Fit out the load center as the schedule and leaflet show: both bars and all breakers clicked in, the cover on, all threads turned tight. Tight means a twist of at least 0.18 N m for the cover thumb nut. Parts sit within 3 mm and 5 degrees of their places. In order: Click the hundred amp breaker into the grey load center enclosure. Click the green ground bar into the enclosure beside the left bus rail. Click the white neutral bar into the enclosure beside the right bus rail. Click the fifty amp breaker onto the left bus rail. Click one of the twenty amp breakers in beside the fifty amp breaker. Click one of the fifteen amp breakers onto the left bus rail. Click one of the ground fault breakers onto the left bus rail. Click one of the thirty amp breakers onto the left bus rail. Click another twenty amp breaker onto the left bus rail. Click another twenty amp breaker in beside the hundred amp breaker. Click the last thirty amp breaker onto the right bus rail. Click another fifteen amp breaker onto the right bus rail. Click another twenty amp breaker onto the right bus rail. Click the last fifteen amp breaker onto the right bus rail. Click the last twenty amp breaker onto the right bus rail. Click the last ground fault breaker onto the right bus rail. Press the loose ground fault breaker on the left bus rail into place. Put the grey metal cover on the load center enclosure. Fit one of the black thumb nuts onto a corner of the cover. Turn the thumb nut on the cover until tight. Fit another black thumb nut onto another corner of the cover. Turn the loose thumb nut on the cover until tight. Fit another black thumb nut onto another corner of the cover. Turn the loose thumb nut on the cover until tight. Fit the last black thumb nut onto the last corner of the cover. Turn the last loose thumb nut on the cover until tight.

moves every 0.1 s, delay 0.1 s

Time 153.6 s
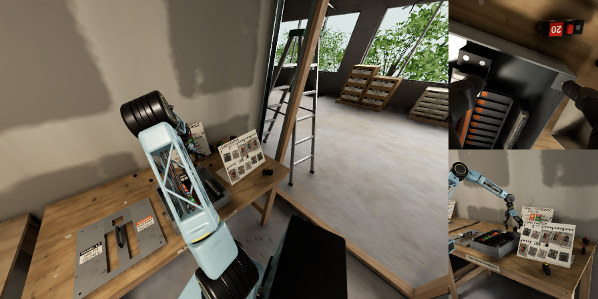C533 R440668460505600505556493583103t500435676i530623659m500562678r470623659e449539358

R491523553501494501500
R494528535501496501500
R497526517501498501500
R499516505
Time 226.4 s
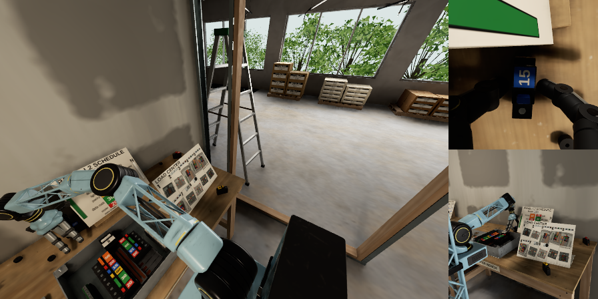C533 R300695358518597519572500431032t500471676i530624657m500526678r470621660e400601353

Rt500509500m500493500
Rt500506497i500498502m500488495r500502498
Rt500515493i500494505m500473487r500498501
Rt500523488i500493506m500460477r500495504
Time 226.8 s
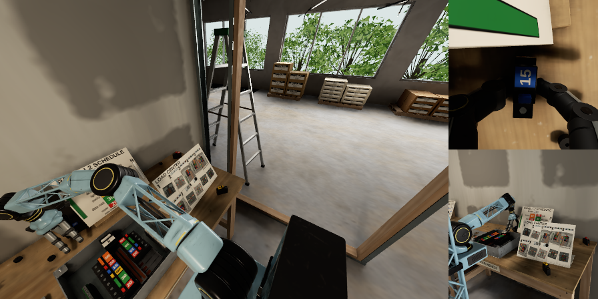C533 R300695358518597519572500431020t500478677i530624657m500521679r470621660e400601353

Ri500492506m500463479r500493505
Rt500526488i500492506m500461479r500495504
Rt500525489i500492506r500497502
Ri500492505r500499501
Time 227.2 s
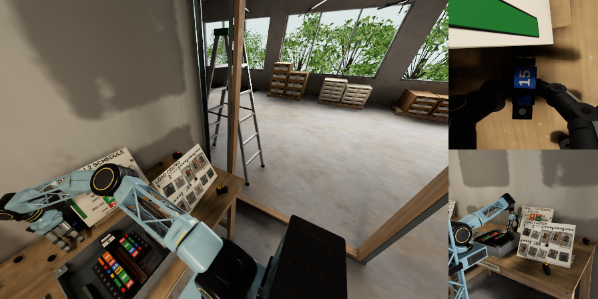C533 R300695358518597519572500431018t500478675i530615664m500519678r470610669e400601353

R500499500i500492505
R501494493i500492505r500498501e502498501
R503485481i500492505e503490499
R505485472i500492505e502487497
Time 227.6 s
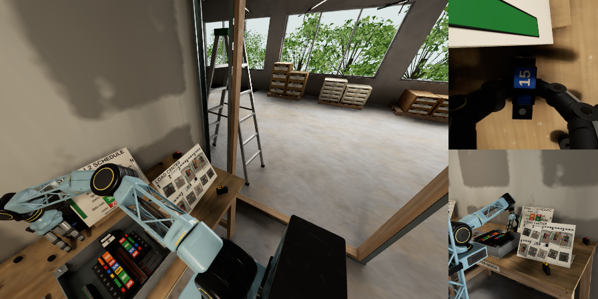C533 R300694357518597519572500431018t500478675i530606671m500519678r470608670e400600353

R506492470i500493503r500496502
R505504478
R502509490i500497501r500495503
R501509498i500498501r500495503
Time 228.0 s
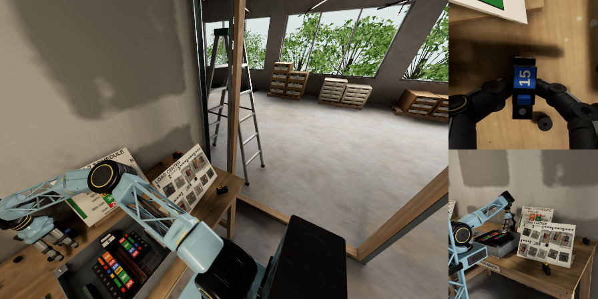C533 R302691346518597519573500431018t500478675i530597675m500519678r470604672e400596352

R500509501
R500506501
R500503500
hold
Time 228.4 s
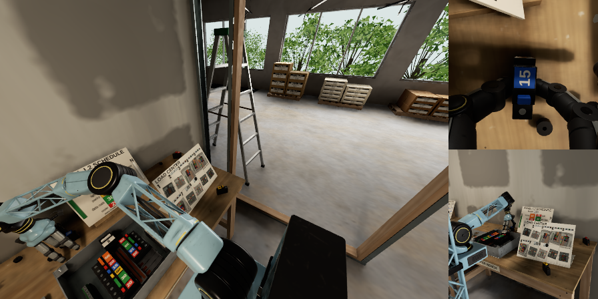C533 R302695346518597519572500431018t500478675i530595676m500519678r470600675e400598352

hold
Rt500518493m500471487
R500499500t500505498m500491497
Rt500499500m500500501
R500498500m500501500
R501497499
R501496498t500499500m500500499
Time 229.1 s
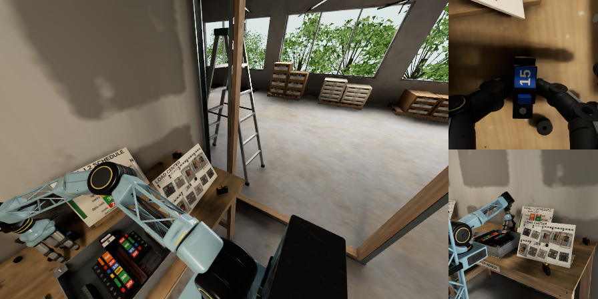C533 R302695345518597519572500431022t500476675i530595676m500522679r470600675e400598352

R500491497t500497500m500502499
R499485496t500492500i500511494m500507499r500509494
R497477495499504500500t500487500i500517491m500511500r500514491
R496472495499510501500t500487500i500520488m500512500r500515490
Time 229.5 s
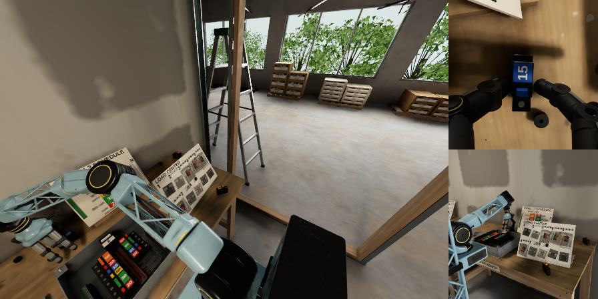C533 R302690344518597518572500431031t500472676i530600674m500526678r470604672e400596351

R496476497497525503500t500488500i500516489m500512500r500515489e501497500
R498484499495539505500t500489500i500513490m500511500r500512491e503501508
R500490502494547506500t500488500i500509493m500511500r500509493e509498515
R501490503495547507500t500488500i500506495m500512500e513485514
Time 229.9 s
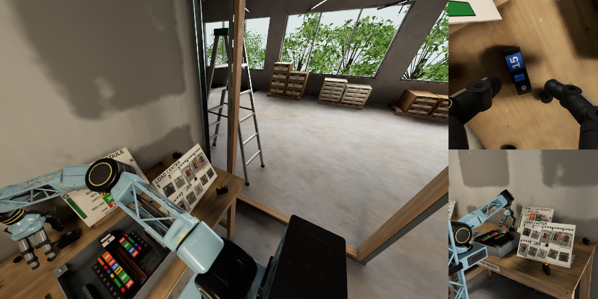C533 R300682342518598506539499408059t500458676i530620661m500540678r470622660e401593351

R503492503497546507500t500487500m500512500e518475512
R504493505498545508500t500487500m500512500
R506495507499544508500t500487500i500501499m500512500
R507497509500544508500t500489500m500510500
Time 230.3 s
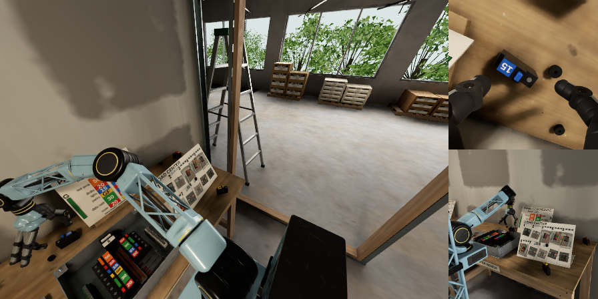C533 R301679344507600494475496403087t500444676i530624657m500554678r470624657e407585356

R506501507500538507500t500493500m500507500
R505505505500527505500
R503506504500516503500t500499500e508493504
R502504502e504499504
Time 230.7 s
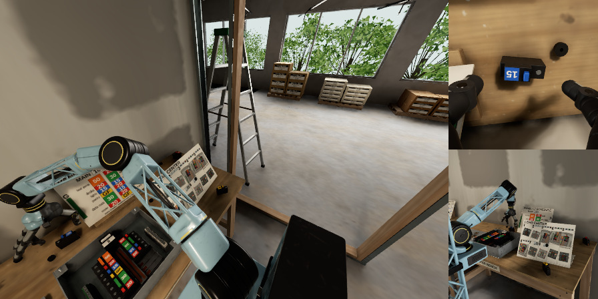C533 R303680346496600494434493425103t500436676i530624657m500562678r470624657e415575359

hold
hold
hold
R499511499501499500500t500504500m500497500
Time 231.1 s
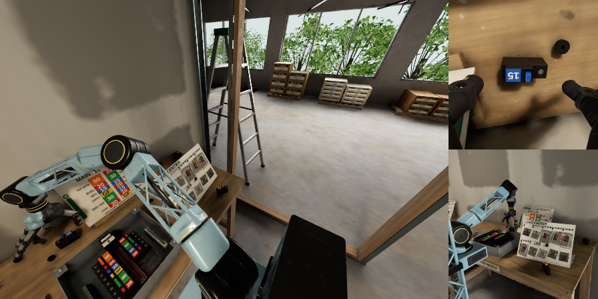C533 R303680347495600494431493428103t500436676i530624657m500562678r470624657e416574360

R498522498t500506500m500495500
R498529497500499500500t500505500
R499527498500499500500m500495500
R500520499m500495500
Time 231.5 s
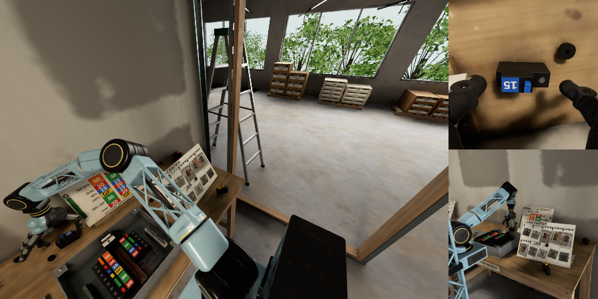C533 R302689346495600495432493427094t500440676i530625657m500558678r470624657e414578360

R499514499t500501500
Rt500502500
R500503500t500503500
Rt500501500m500496500
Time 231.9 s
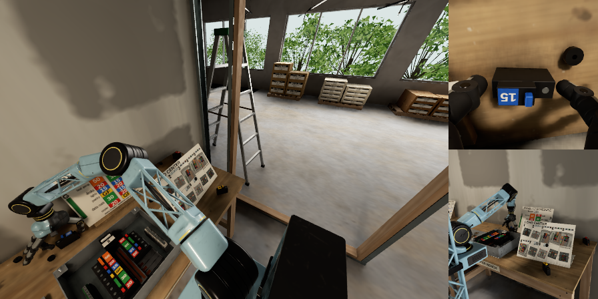C533 R302694346495600495433493426089t500442676i530625657m500554678r470624657e412581360

Rt500508500i500495504m500485499r500497502
Rt500501500i500501500m500498500r500500499
Rt500504500m500499500
Rt500505500m500502500
Rt500509500r500502499
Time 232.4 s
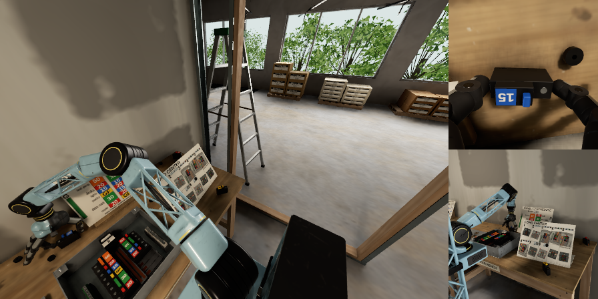C533 R302694346495600495433493426079t500445676i530624657m500548678r470623658e412581360

Rt500511500
Rt500502500i500499501m500494500r500499501
Rt500510499i500494505m500478497r500495504
Rt500519496i500493506m500462491r500493506
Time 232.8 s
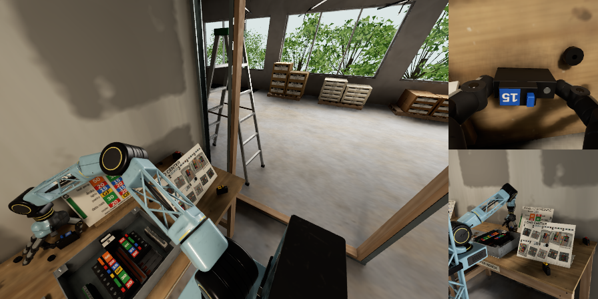C533 R302694346495600495433493426073t500452676i530625656m500549678r470625657e412581360

Rt500526494i500493506m500458488r500492506
Rt500530493i500492506m500457487r500492506
Ri500492506m500457487r500492506
Ri500492506r500492505
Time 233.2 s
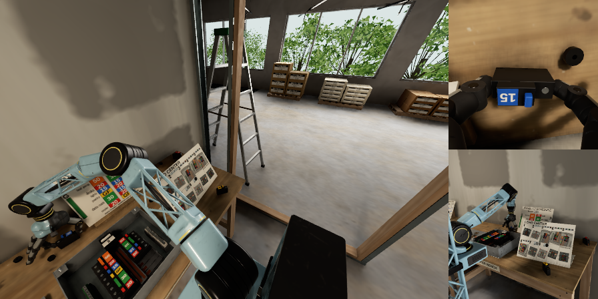C533 R302694346495600495433493426069t500452676i530617663m500545678r470616664e412581360

Ri500492505r500492505
R501496500i500492505r500492505
R502482500500502500500i500492505r500492505
R506465499500506500500i500492504r500492505e511479500
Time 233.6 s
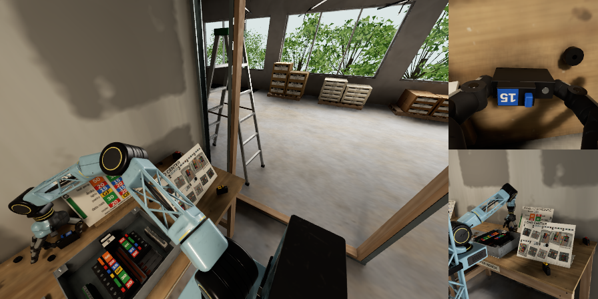C533 R302694346495600495433493426069t500452676i530607670m500545678r470607670e412581360

R517450496500515500500i500494503r500491504e522462498
R530445494500524500500e531447494
R540449492500530500500i500496502r500495502e537441489
R544457490500532500500e539442486
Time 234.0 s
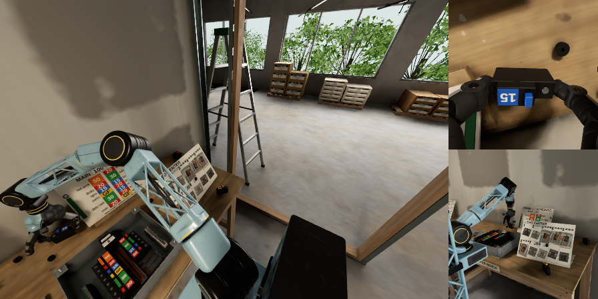C533 R309677344494600497420493441069t500452676i530599674m500545678r470596675e420566359

R547465490499533499500
R549469490499534499500
R551472489499535499500
R551475489500535499500
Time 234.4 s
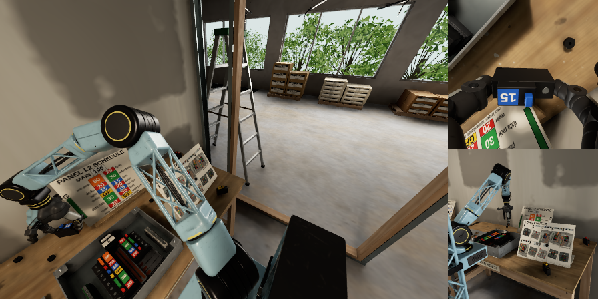C533 R327661340492600499402492483069t500452676i530596676m500545678r470595676e437543351

R551477489500536499500
R552480489499537499500
R553482488499538499500e538466464
R555485489500540499500e539469462
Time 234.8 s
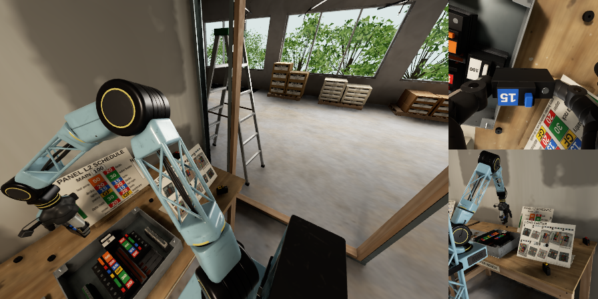C533 R348652336493600503406492534069t500452676i530596676m500545678r470595676e453524336

R558489488500541499500
R561492487499542499500
R564495486499544499500
R566500486500545499500
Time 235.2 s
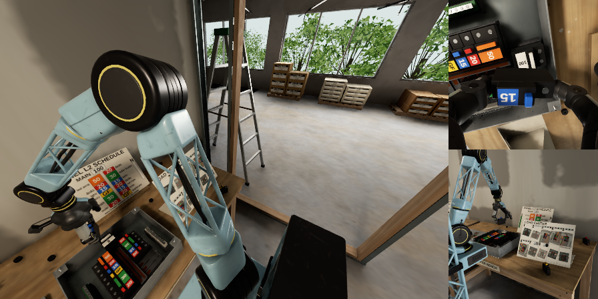C533 R371647331495600506440492580069t500452676i530596676m500545678r470595676e469512319

R567507485500544499500
R565516486499541499500
R560527488499539499500
R551538490500536499500
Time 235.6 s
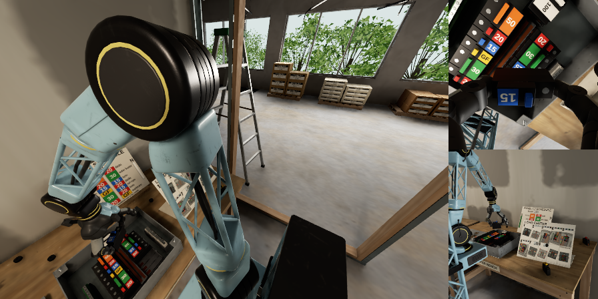C533 R398650325499600507498493600069t500452676i530596676m500545678r470595676e484505302

R537548493500532499500
R524553495500527499500
R512547498500519499500
R505536498500510500500
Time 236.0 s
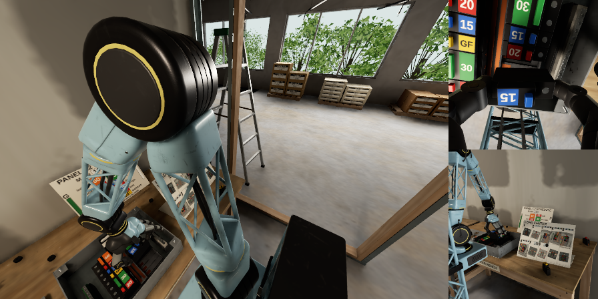C533 R414668322503600506543493590069t500452676i530596676m500545678r470595676e480507305

R502519499500504500500
R500507500
hold
R500499500
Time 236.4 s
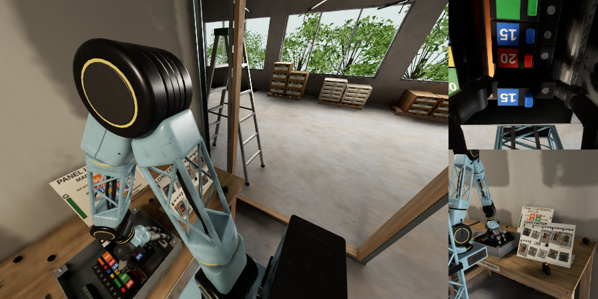C533 R416679321504600506552493585069t500452676i530596676m500545678r470595676e471510311

hold
R496501502500500501500
R492504504e494504511
R493507505e491505513
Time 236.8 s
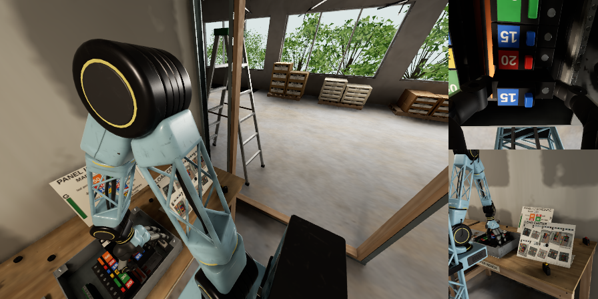C533 R414679322503600506552493585069t500452676i530596676m500545678r470595676e471510311

R496508503e490505509
R499509500e489504505
R499509499e490504504
R500509500e490504504
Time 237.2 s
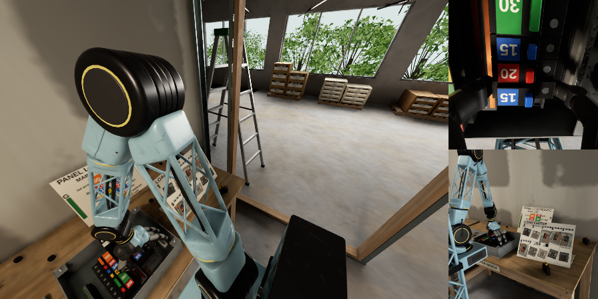C533 R413683323503600506552493585069t500452676i530596676m500545678r470595676e467512315

R500509500e491504504
R500509500e491505503
R500512500e488506504
R500511501e489506504
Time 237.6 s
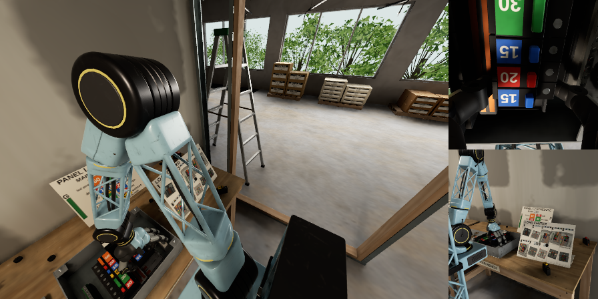C533 R413685323503600506552494585069t500453675i530596676m500545677r470595676e464513317

R500511501e490505504
Re490505503
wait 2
R500503501
R500496501
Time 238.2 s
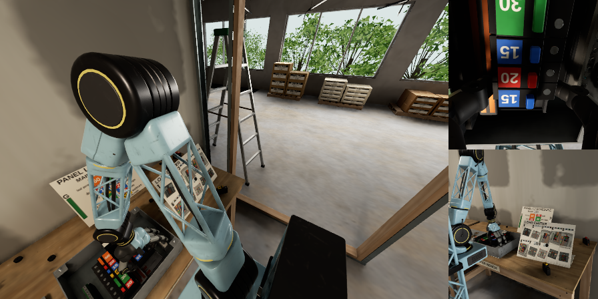C533 R412685323503600506552494585069t500454675i530596676m500546677r470595676e464513317

R500496501
R500496501
hold
hold
Rt500496500i500515491m500510500r500513494
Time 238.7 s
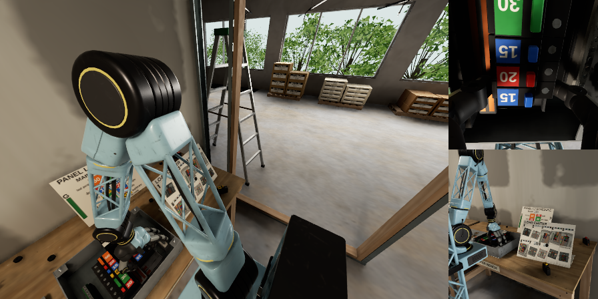C533 R413684323503600506552493585069t500452676i530596676m500545678r470595676e465513316

Rt500495500m500513500r500515492
Rt500494500i500515491m500514500r500515491
R500499500499500500500t500495499i500514490m500509499r500515490
Rt500499500i500512491m500499500r500514490
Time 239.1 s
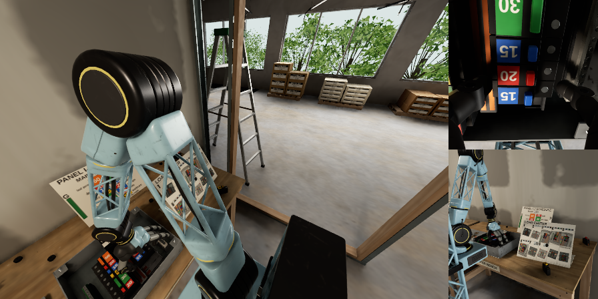C533 R413683323503600506552493585085t500448676i530611667m500556678r470610668e466512316

Rt500502500i500510492m500494500r500511492
Rt500505500r500507494
Rt500507500i500504497m500496500
Rt500502500m500498500
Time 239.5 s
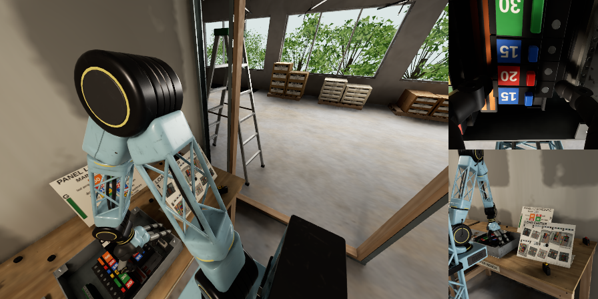C533 R413683323503600505552494585079t500450675i530622658m500552678r470623658e466512316

hold
Rt500499500m500499500
Rt500498501
Rt500498501
Rt500498501
R501498500t500499500
R501495500t500500499
R500490500t500501499
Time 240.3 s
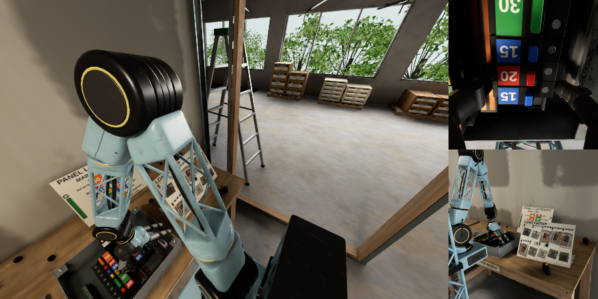C533 R413683323503600505552494585079t500448676i530625657m500551678r470624657e466512316

R500484500
R499476500
R500467500
R498457504500501500500
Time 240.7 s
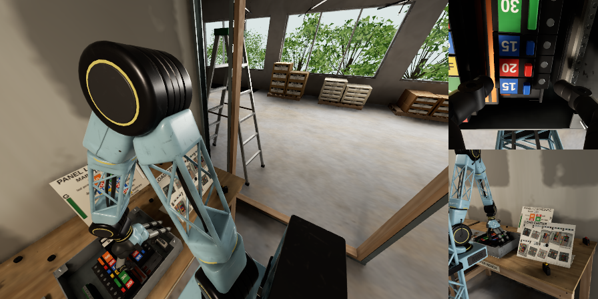C533 R413677323503600505552494585078t500449676i530625657m500551678r470624657e472510312

R498447513501503501500
R497444525501504502500
R497447536501504503500
R496455546501505503500
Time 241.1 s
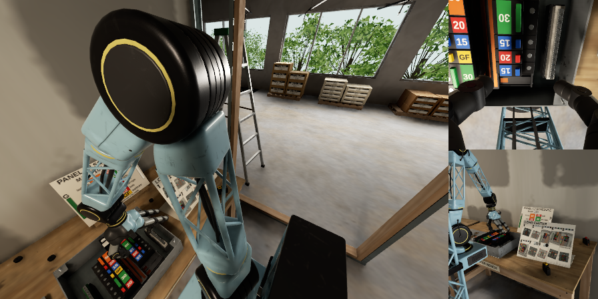C533 R412657328501600507555494583078t500449676i530625657m500551678r470624657e488505299

R497461554502505503500
R497467558502506502500
R497471561502506503500
R497475562503506503500
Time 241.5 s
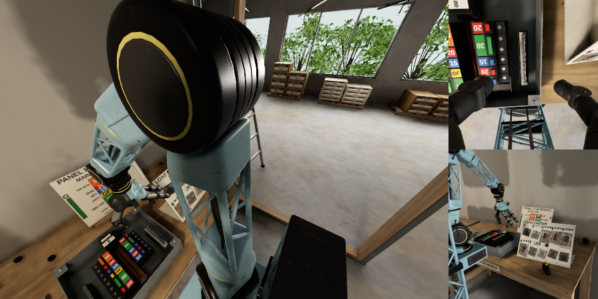C533 R411640348497600508561495579078t500449676i530625657m500551678r470624657e494504295

R498477563503506503500
R498479563503507503500
R497482564504507504500
R497484564504507504500
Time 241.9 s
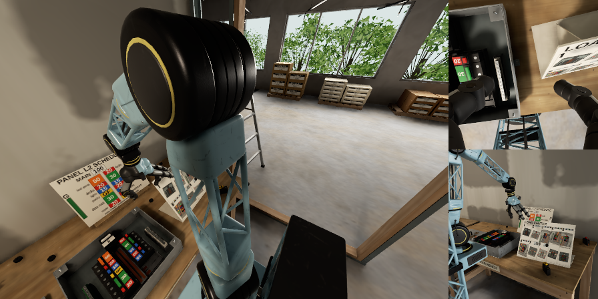C533 R410630374493599511568496574078t500449676i530625657m500551678r470624657e492505301

R497486564504507504500
R497489565504507504500
R497491565505508504500e492508533
R497493565505508504500
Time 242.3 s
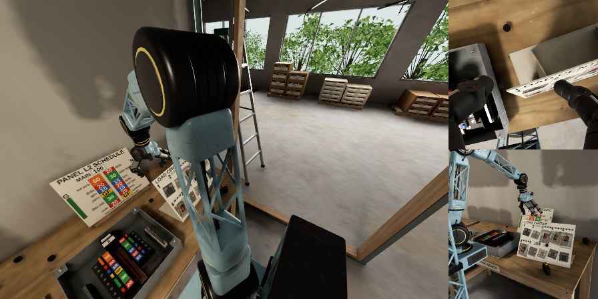C533 R409624400490598516575497566078t500449676i530625657m500551678r470624657e488507313

R497495566505507504500
R497498566505507504500
R497500566505508504500
R496504565505508504500
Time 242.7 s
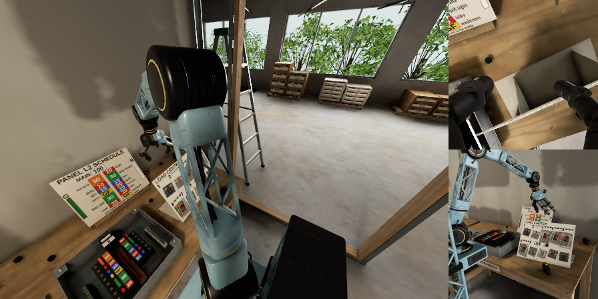C533 R408621427487596523581497558078t500449676i530625657m500551678r470624657e484511328

R495508565505507504500
R495513564505507503500
R495518563506507503500
R493525560506507503500
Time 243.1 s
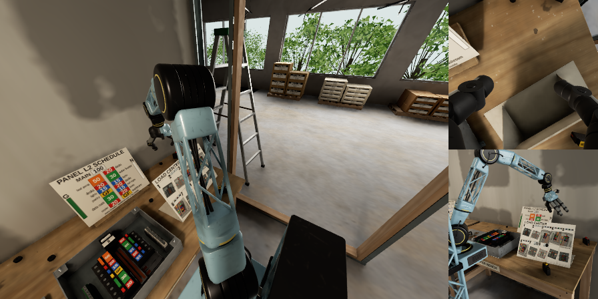C533 R406624454485595529587498549078t500449676i530625657m500551678r470624657e478519344

R492531557506507503500e484529540
R492536555505507503500
R493541552505506503500
R491546548505506503500
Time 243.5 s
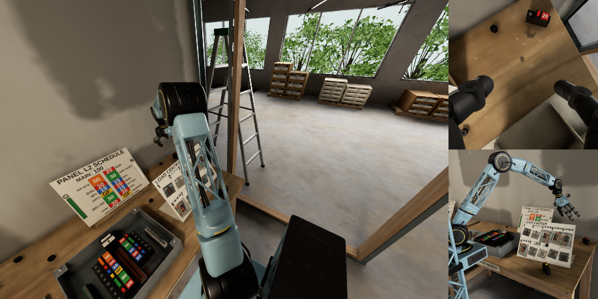C533 R404636478486592536592499540078t500449676i530625657m500551678r470624657e471531361

R490549544506506503500
R491551541506506502500
R491553538505505502500
R490555535505505502500
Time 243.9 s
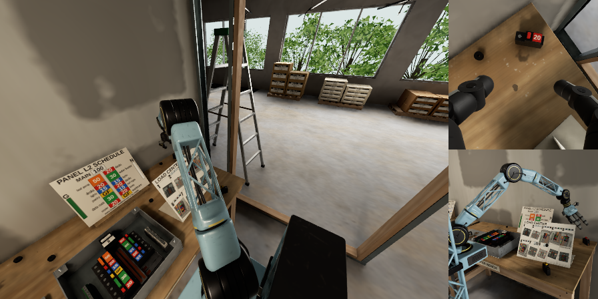C533 R401655497486590542595499532078t500449676i530625657m500551678r470624657e463547375

R490556533504505502500e481547526
R491551528504504501500e484544523
R493540522e488536517
R495525513502501501500
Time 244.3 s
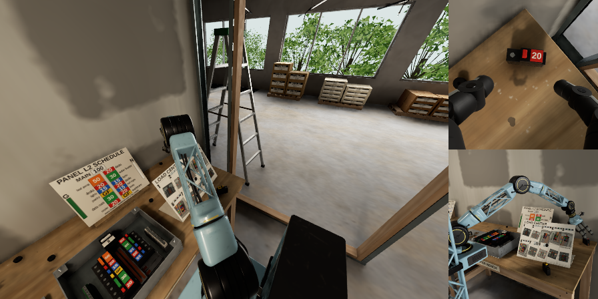C533 R398676511488588547597500526078t500449676i530625657m500551678r470624657e455566386

R497511504
R499503500
hold
hold
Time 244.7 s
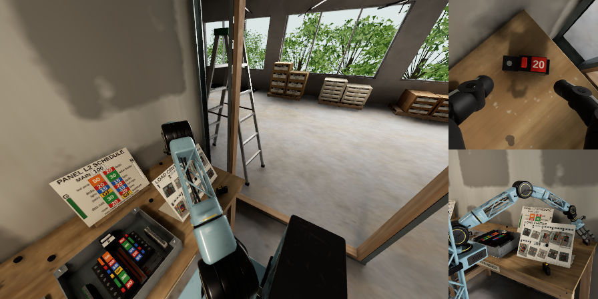C533 R396683515487587548597500525078t500449676i530625657m500551678r470624657e453572389

hold
R499510508501502500500t500497500m500501500
R498520516501503500500t500494500m500504500
R497528519t500494500
